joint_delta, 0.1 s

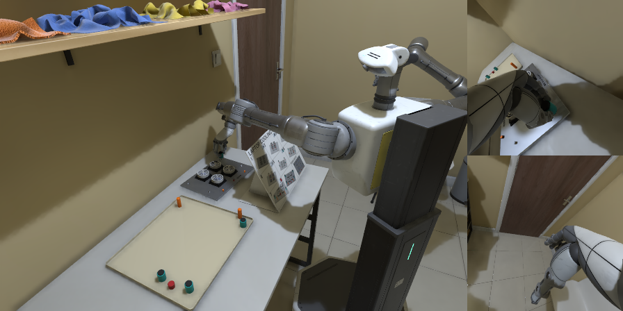R joints -14 84 52 128 90 -91 31, 427 -523 362, 0 0 -100, 100 0 0, 104, tips 9 -10 133, 25 112 135, 7 113 135, -11 113 131. L joints 86 32 -105 35 -92 94 -52, 742 313 54, 0 0 -100, 34 -94 0, 19, tips 16 -34 133, 25 -70 135, 7 -69 135, -11 -47 60. Torso joints 666. Base. Camera -539 856 819, 78 -38 -49, -46 -89 -5

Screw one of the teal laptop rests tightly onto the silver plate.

L497499500496499498498485t501487496i500507498m500506497r500501500 B500500500
